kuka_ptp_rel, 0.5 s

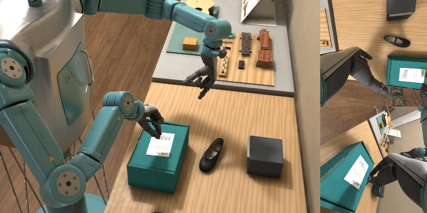R joints 44 31 -67 126 27 -67 -10, 394 -20 942, 47 -7 -88, 15 99 0, 0, tips 15 38 124, 16 55 125, 6 44 74. L joints 79 34 -75 74 89 -96 82, 482 171 991, -60 -50 -62, -44 -45 78, 71, tips 15 12 123, 15 -105 124, 7 -43 74. Torso joints 364. Base. Camera 580 -946 1801, -15 77 -62, 98 19 0

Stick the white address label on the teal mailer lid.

R: PTP_REL {A1 -4.52, A2 0.01, A3 -2.23, A4 -5.96, A5 -4.86, A6 7.51, A7 -1.41}
R: SET_middle({middle_x 0.9, middle_y 0.0, middle_z 0.6})
L: GRIP(71.6)
